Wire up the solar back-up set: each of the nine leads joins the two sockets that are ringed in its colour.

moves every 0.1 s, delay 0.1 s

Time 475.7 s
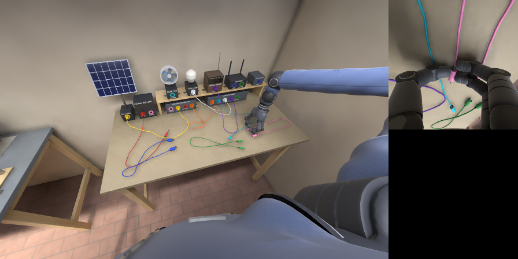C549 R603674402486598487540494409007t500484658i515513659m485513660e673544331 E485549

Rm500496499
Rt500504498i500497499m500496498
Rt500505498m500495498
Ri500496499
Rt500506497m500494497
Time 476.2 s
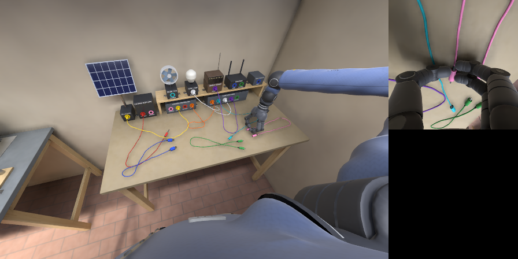C549 R603674402486598487540494409006t500485658i515513659m485513660e673544331 E485549

Ri500496498
R498498499t500507496i500495498m500493497
R496492499
R493485499t500508496i500495498m500492497
R489477499500501500500m500492496
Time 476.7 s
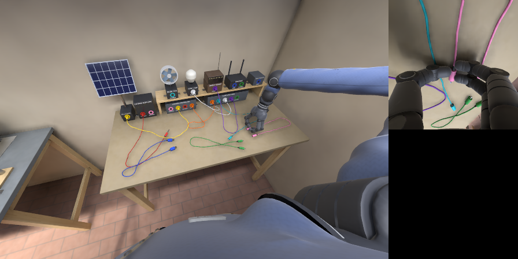C549 R603673402486598487540494409005t500485658i515512659m485513660e672544331 E485549

R485470499500502500500t500509495i500494497m500491496
R476463500500505500500t500510495
R468462499500509500500t500510494i500493497m500490495e494488507
R455466500501513500500t500511494e492488511
R446474501501516500500i500492496m500489494e487490517
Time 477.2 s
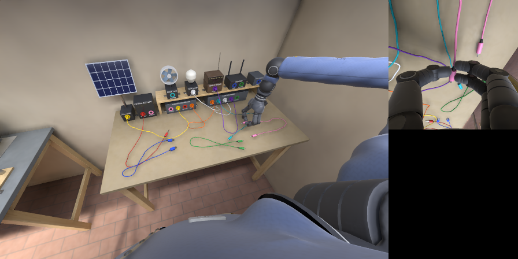C549 R590655402484598490530495405005t500485659i515511659m485513661e672540332 E485549

R441485501501518501500t500512493m500488494e482496522
R439492501502520501500i500492496e478498525
R438497500502522500500t500513492e477499527
R437498500502523500500i500491495m500487493e472499530
R437498500502524500500e468498532
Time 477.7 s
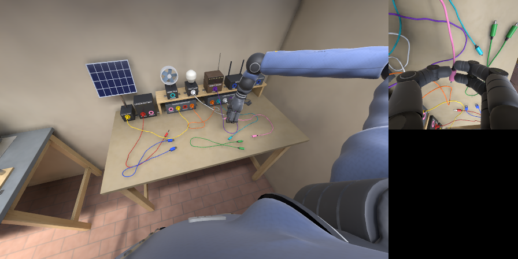C549 R561650403483599498498497400004t500485659i515511659m485513661e661536345 E485549

R437497501503525500500t500514491i500490495m500486493e464498533
R437498500503526500500e457498535
R437498501502526500500t500515490i500490494m500485492e452499536
R438497501502525500500e445498536
R437498500502525499500t500517490i500489494e439498536
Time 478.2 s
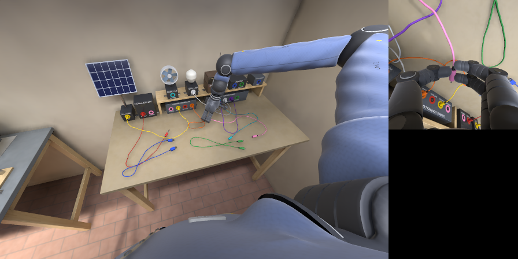C549 R524649405487599510448502415004t500485659i515510659m485513661e638534365 E485549

R436498500502524499500e433498534
R437498500502523499500t500517489i500488493m500484491e431499530
R437498501502523498500t500518488m500483491e427500527
R438499502501521498500e427501522
R439504508501519499500t500519487i500487492m500482490e427504517
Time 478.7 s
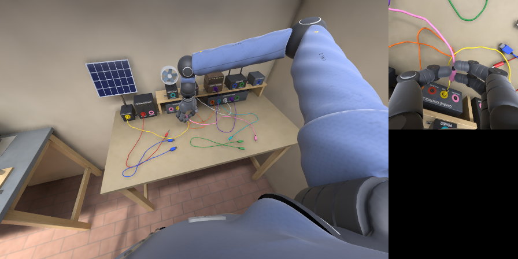C549 R490649406496598517416506445003t500486659i515510659m485513661e600532383 E485549

R444511515501517499500e430509513
R458521524501514499500e439504508
R473528533501511499500t500520486i500486492m500481489e455506504
R484526536502506500500e473513502
R491520534t500521485i500485491m500480488e483517502
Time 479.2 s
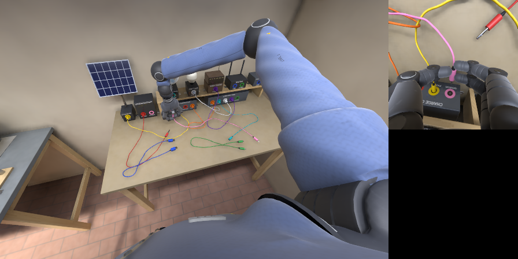C549 R468660419504598517405509470003t500486659i515510659m485513661e565533389 E485549

R494510528e491511501
R496504521e492508501
R497500512t500522484i500484491m500479488e497504500
Rt500520486i500486492m500481489
hold
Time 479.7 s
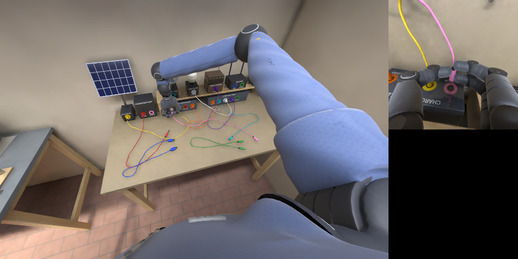C549 R464665430503598518405509470003t500486660i515509659m485513661e558538390 E485549

hold
hold
R500499499500500500500
R500499499
R501499499
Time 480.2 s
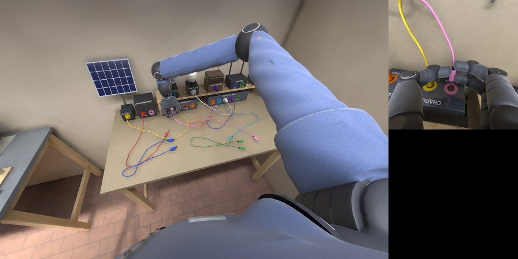C549 R465664431503598519405509470003t500486660i515509659m485513661e558537390 E485549

hold
hold
hold
R497497502499499500500
R496496504499498500500
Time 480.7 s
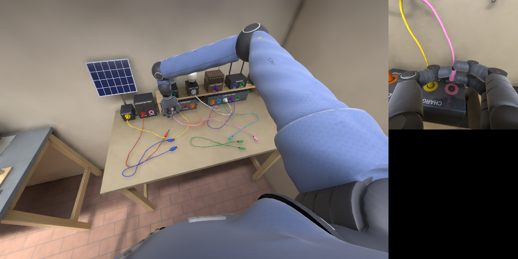C549 R465664431503598519405509470003t500486660i515509659m485513661e559537390 E485549

R496497505499498500500
R497498506
R498499506
R498499505
R498498505
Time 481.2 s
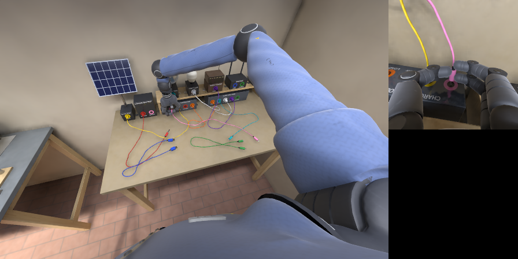C549 R463664434503598517406508468003t500486660i515509659m485513661e557537390 E485549

R498498505
R498498505t500522485i500485491m500480488
R497499505
R497499506t500523483i500484490m500479487
R497499507t500525482i500482489m500477486
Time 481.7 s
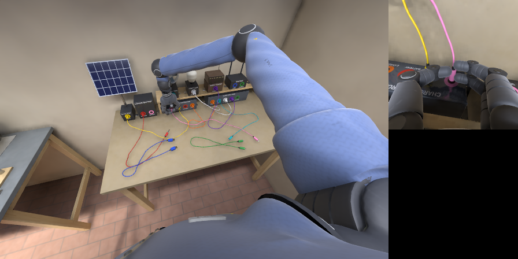C549 R463664437503598517406508468003t500486660i515509659m485513661e555538390 E485549

R497499507t500527479i500480487m500475484
R497499507
hold
hold
R497499505i500481487
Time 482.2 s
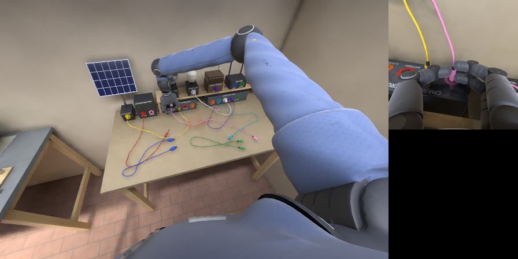C549 R462664439503598517406508468003t500486660i515509659m485513661e554538391 E485549

R498499503t500518486i500488492m500483489
R498499501t500502496i500503498m500499496
R499498500t500490499i500514500m500511498
R499498499t500487500i500516501m500513499
R499498497t500486501i500515502m500513501
Rt500494500i500506501m500506501
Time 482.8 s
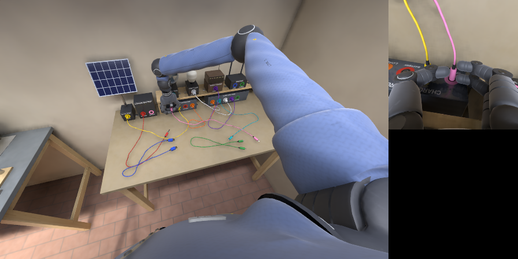C549 R462664439503598517406508468018t500479658i515519659m485520659e555538390 E485549

R500495497m500501500
R501487494t500501500
R502479489e505486499
R505476479500499499500
R508478468500496499500
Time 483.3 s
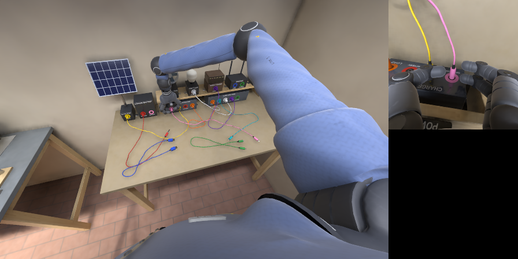C549 R463659436502598518406508468030t500473659i515525660m485525660e557535389 E485549

R513481461500488500500
R520483458499481501500
R534488460499474501500e553488494
R547491465498468501500e564490490
R555494473498463500500e573495486
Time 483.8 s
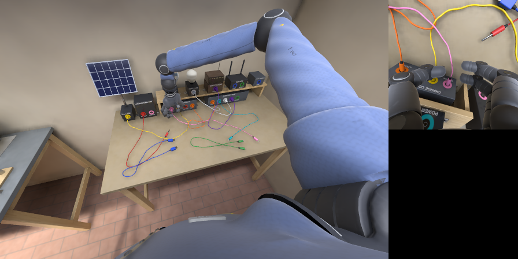C549 R473650417497598518418508444030t500473659i515525660m485525660e576527388 E485549

R557497481498461501500e575496481
R554499485497461501500
R552499487497461500500
R551499488498461500500
R548499489498461500500e546500478
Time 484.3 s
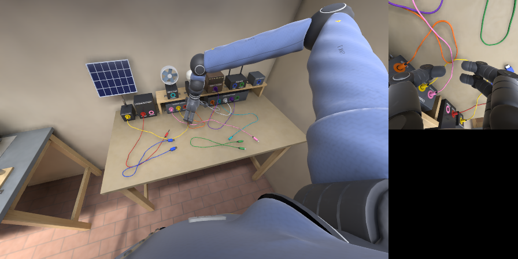C549 R502649406486599509476505403030t500473659i515525660m485525660e612524377 E485549

R547499489498461499500e539496479
R546498489498461499500e531495481
R545498489498461499500e528494482
R546499489498460499500e523494484
R547499488498459498500e519494486
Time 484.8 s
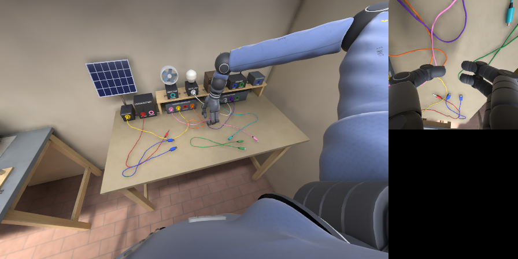C549 R528649400484599494548502412030t500473659i515525660m485525660e633521365 E485549

R547498488498459498500e514491488
R548498488498459497500e512490489
R549498488499459497500e511491489
R551498486500459497500e512491487
R555498485500458497500e518493483
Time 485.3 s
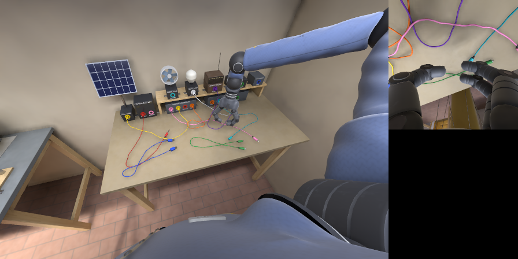C549 R552649394494599484593499464030t500473659i515525660m485525660e643516357 E485549

R558499484500458497500e527509479
R558502484500460496500e530514477
R557509485500464496500e529513476
R552514486500469497500e525512477
R542520489500475497500
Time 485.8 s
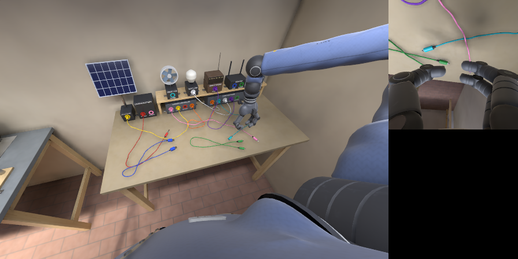C549 R586651386511598486590496544030t500473659i515525660m485525660e658519344 E485549

R531524491501482498500
R521523494501489498500e512521491
R514518496e511524493
R506509498
R502502498500500500500
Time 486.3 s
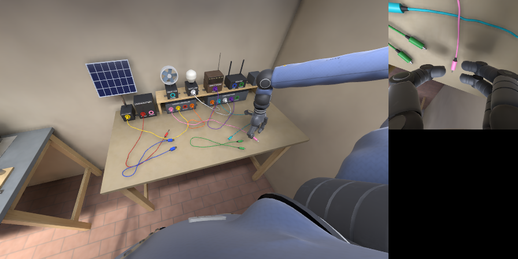C549 R602663382517598491573494568030t500473659i515525660m485525660e667529336 E485549

hold
hold
hold
hold
R498498499
hold
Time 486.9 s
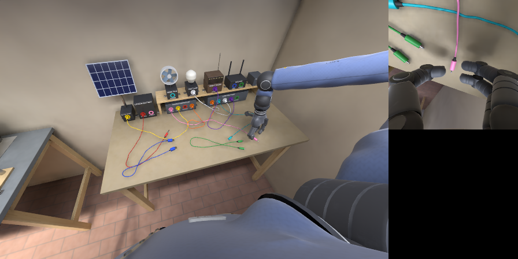C549 R603664382517598491573494568030t500473659i515525660m485525660e668530336 E485549

hold
R499498499
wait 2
R502505499500504500500t500505500i500495500m500495500
R504512499500508500500
R504515499501508500500i500495500
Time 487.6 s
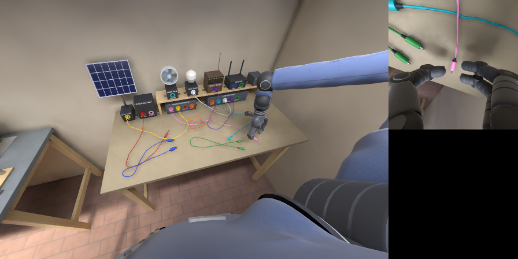C549 R603664382517598491573494568029t500473659i515525660m485525660e667530336 E485549

R502515499501506500500t500499500i500499500m500499500e502513500
R501513499t500503497i500496498m500496498e502514500
R500512498t500501500i500499500m500499500e499513502
R499508498t500504498i500496499m500496499e500509501
R499504499500500500500t500508496i500493497m500493497e500506501
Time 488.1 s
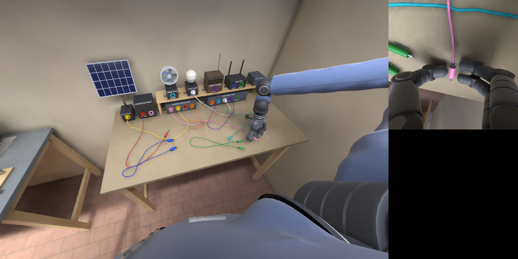C549 R605672382516598489580494560019t500478657i515519659m485519659e667536337 E485549

Rt500501500i500499500m500499500
Rt500498502i500503502m500503501
R499499499i500506504m500505503
hold
Rt500502502i500500504m500497501
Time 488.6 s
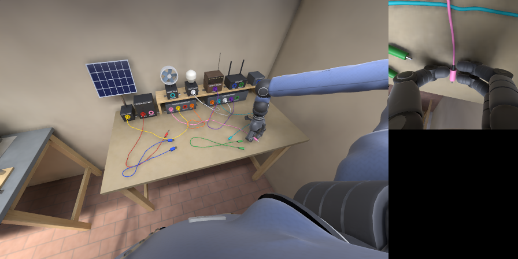C549 R605674382516598489580494560013t500481657i515516658m485518659e668537337 E485549

Rt500504501i500498502m500495500
Rt500505501i500497502
Ri500496501m500495499
Rt500501499i500499501m500498499
Rt500502499m500497499
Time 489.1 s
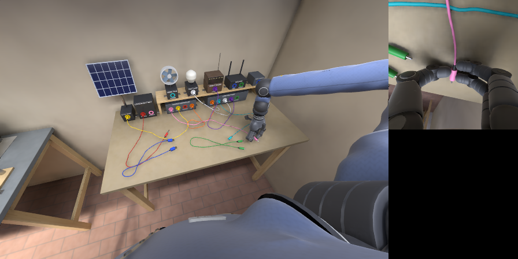C549 R605674382516598489580494560007t500485658i515514659m485515660e668537337 E485549

Ri500499501
Ri500499501
hold
hold
hold
hold
hold
R499501498
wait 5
R496495498
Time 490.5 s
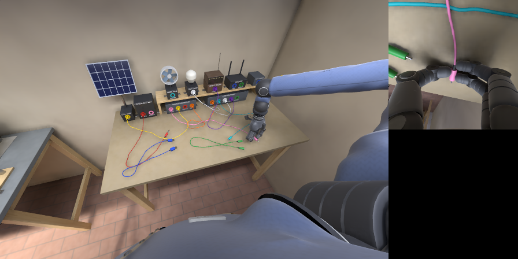C549 R605674382516598489580494560007t500485658i515514658m485514660e668537337 E485549

R491488498
R486479499t500502499m500497499
R482471500500502499500t500503499i500498499
R475465501500508500500t500504498m500496498e488485510
R466463503499514500500i500497499
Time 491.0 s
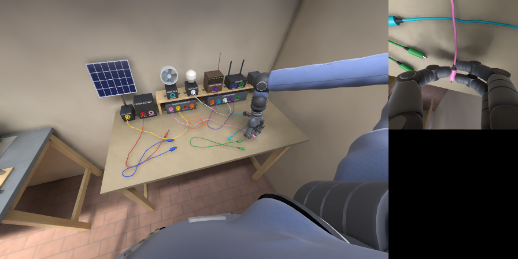C549 R598664382516598489582493557006t500485658i515514660m485514660e666534339 E485549

R457467504499520500500t500505498m500495498
R447473504500524500500t500505497i500496498
R442483504500528500500t500506497i500496498m500494497e467489530
R440491505500530500500i500495498
R439496505500532500500t500507496m500493497
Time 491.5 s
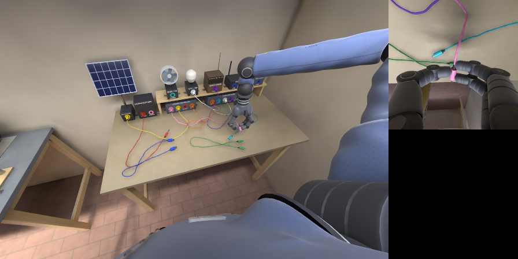C549 R572651385510598484598493517006t500486658i515513659m485514660e653525351 E485549

R440498504500534501500
R440499504500536501500e472506522
R440499504501538501500t500508495i500494497m500492496e473507520
R439499504501539500500e475510519
R440499504501540501500t500509495m500491496e475513517
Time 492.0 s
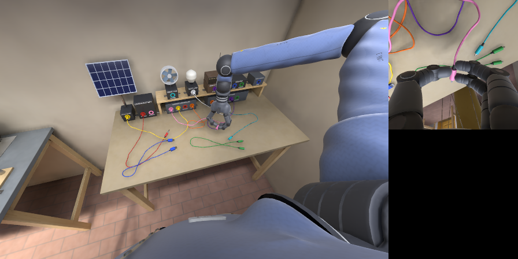C549 R539651387499598481588492453005t500486658i515512659m485514661e635526366 E485549

R440499504501541501500e476514516
R442499504501540501500t500510494i500493496m500490495e476513515
R443499504501539501500e474513515
R442499504501540501500t500512493i500492496m500489494e472513515
R441498503501540500500e465513517
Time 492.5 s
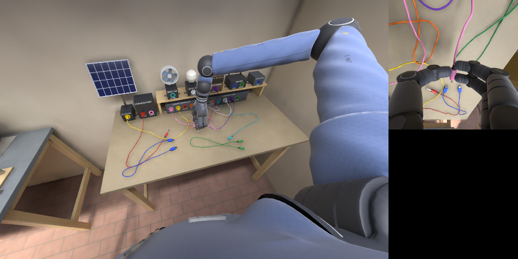C549 R506650390487598488531492405005t500486659i515512659m485514661e619531376 E485549

R441499503500539500500e461512517
R439499504501539501500t500513492i500491495m500488493e457511516
R439500504501539500500e451512516
R439498504501537500500e447509514
R439498503501535500500t500514491i500490495m500487493e444508512
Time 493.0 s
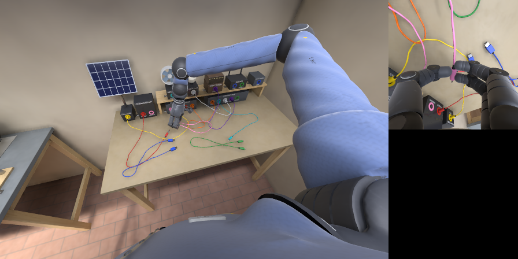C549 R473651393484599499459492409004t500486659i515511659m485514661e594537385 E485549

R439499504501533500500e441510510
R438499505501531500500t500515490m500486492e437508507
R441507510501528500500e437513504
R446513517501526500500t500516490i500489494m500485492e441517501
R460520526501522500500e453518499
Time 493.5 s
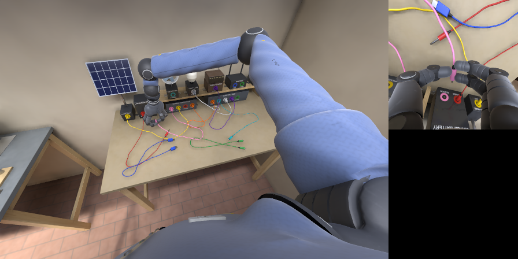C549 R441652398487599508416493447004t500486659i515511659m485514661e560540390 E485549

R475529531502517500500t500517489m500484492
R486526534502509501500t500518488i500488493m500483491
R491522534501503501500
R494514530
R495506524t500519487i500487493m500482490
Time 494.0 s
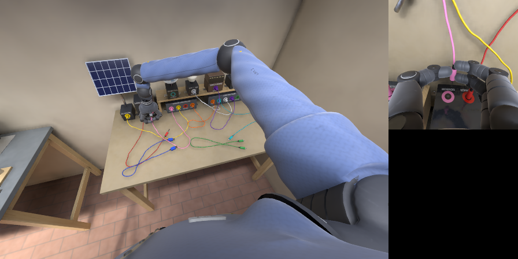C549 R430664415489599511406493466003t500486659i515511659m485514661e542549389 E485549

R497500514
R499499504
Ri500486492
hold
R500499499501500500500
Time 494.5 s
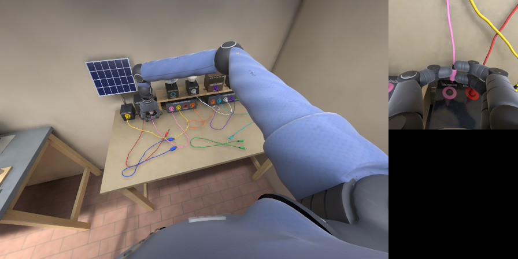C549 R429665420489599511406493465003t500486659i515511659m485514661e540550389 E485549

hold
R499497501499502500500
R498493505497505499500
R498491506496506498500
R498493503
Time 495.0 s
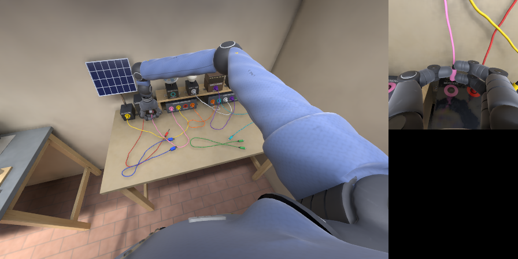C549 R428664422490599510405493470003t500486659i515510659m485514661e539550389 E485549

R499497502
R498499505500500500500
R498499508
R497499506
R497498505
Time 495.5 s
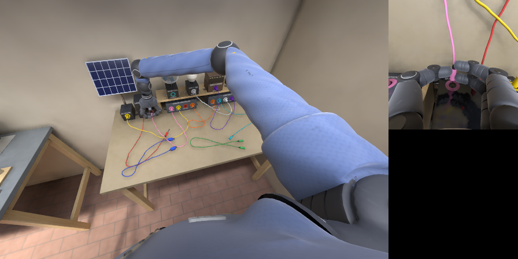C549 R428663425491599508404493472003t500486659i515510659m485514661e536550388 E485549

R498498504
R498498505
R498499506t500520486m500481489
R498499506t500522484i500484490m500480488
R498499506t500524482i500482489m500478487
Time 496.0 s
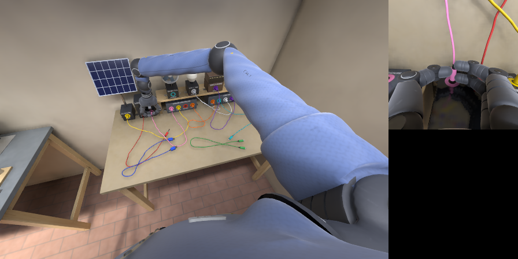C549 R427663428491599508404493472003t500487659i515510659m485514661e534550388 E485549

R498499507t500526480i500480487m500476485
R498499509
R498498507
R498498507
hold
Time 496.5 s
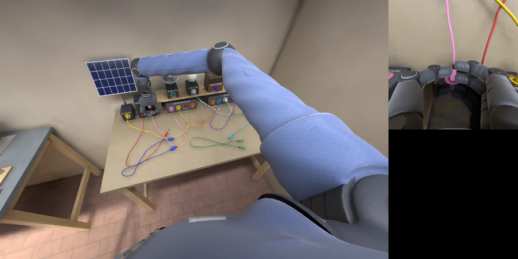C549 R426663430491599508404493472003t500487659i515511659m485514661e533550389 E485549

hold
R498498505t500524481i500481488m500477486
R499499503t500514489i500491493m500487491
R499499502t500499497i500504499m500501497
R500499501t500491500i500511501m500507499
R500498499t500489500i500512502m500508500
Rt500490501i500510502m500509501
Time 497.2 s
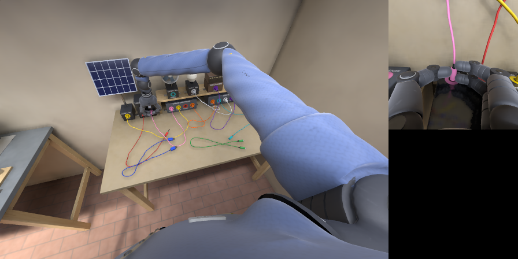C549 R426663430491599508404493472007t500485657i515514658m485515659e533550388 E485549

Rt500496500i500504500m500507501
R500496497m500505501
R501488493t500501500i500499500e501493500
R502478487m500499500e503478500
R505474475500502500500m500497500e510473501
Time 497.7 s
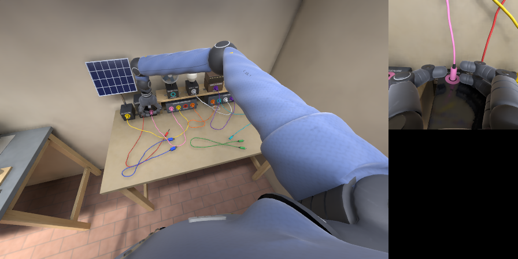C549 R427661428491599508404493472025t500476658i515522660m485525660e534549388 E485549

R510476463499505500500e514476501
R518479453498510500500e519474501
R526485448497515499500e524478501
R536489451497519499500e528475500
R546496455497521499500e536487501
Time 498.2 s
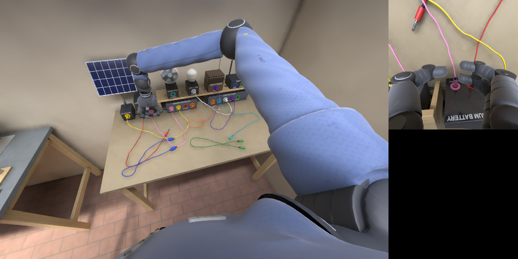C549 R433650411491599509402493483023t500477658i515522660m485522660e545533389 E485549

R552499460496523499500e545499502
R554501464496524500500e543490499
R555502466496524500500e545488497
R555502466496523500500e549499497
R554505467496520500500e549508496
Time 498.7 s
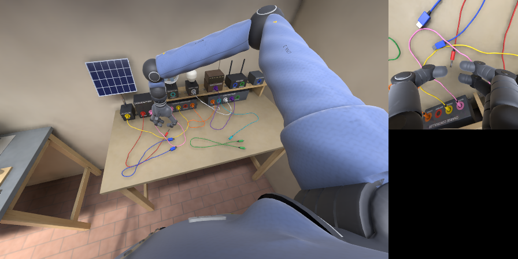C549 R462649387494600507405493529023t500477658i515522660m485522660e568525388 E485549

R551509469496518500500e548512495
R541517474497514500500e538518496
R529523481498510499500e524519498
R515526489499506499500e511519500
R505523496
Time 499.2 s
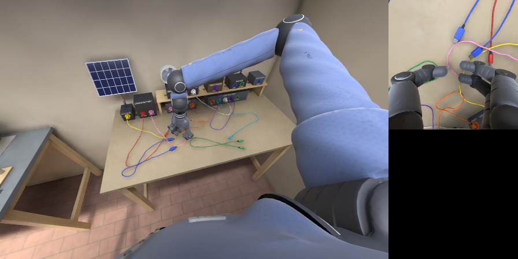C549 R486656373495600504417494556023t500477658i515522660m485522660e589531386 E485549

R500513499
hold
hold
R499498498500501500500
hold
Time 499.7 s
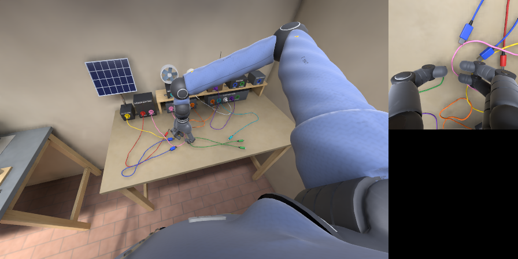C549 R488663372495600503419494558023t500477658i515522660m485522660e589536386 E485549

R499499499
R499500499t500503500i500496500m500496500
R499505499t500504500i500495500m500495500
R500511499t500504500
R500515499t500501499i500498499m500498499
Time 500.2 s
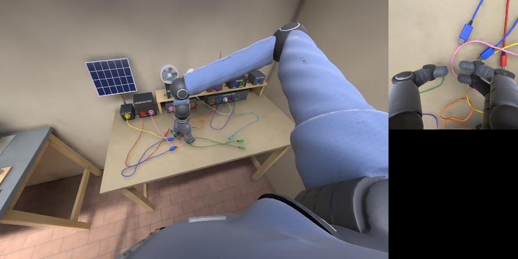C549 R488664372495600503419494558018t500479658i515519660m485519660e589536387 E485549

R500515499t500507496i500494497m500494497
R499513499t500501499i500498499m500498499
R499512499t500505498i500494498m500494498
R500509499t500498503i500502502m500502502e499506500
R500504499500499500500
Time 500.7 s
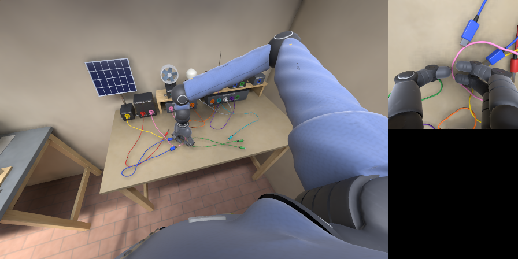C549 R488672372496600503419495559008t500484656i515514658m485514658e588543387 E485549

hold
R500501499500500500500t500497503
Rt500497503i500502501m500502501
Rt500496503
Rt500501503i500497501m500497501
R500500498t500503502i500496500m500495500
Ri500495500
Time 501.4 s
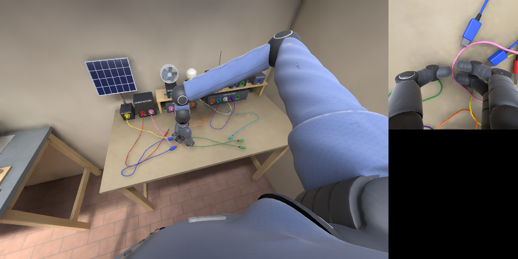C549 R488672372496600503419495558008t500485658i515515660m485515660e588542388 E485549

R499500499t500503501i500495500m500495500
Rt500503501i500495500m500495500
R499499499t500503501i500495500m500495500
Rt500503501i500495500m500494500
Rt500504500i500494499m500494499
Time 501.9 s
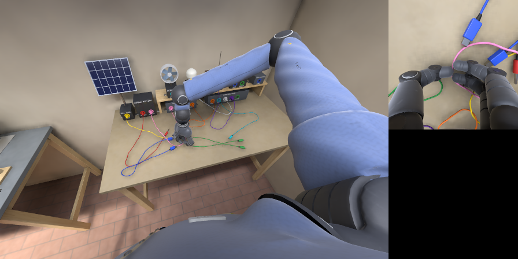C549 R488672372496600503419495558000t500489659i515508661m485508661e588541387 E485549

Rt500504500
R499499498t500500499i500498499m500498499
Rt500503498i500497498m500496498
Rt500505496i500495496m500494496
Rt500507496i500494496m500493496
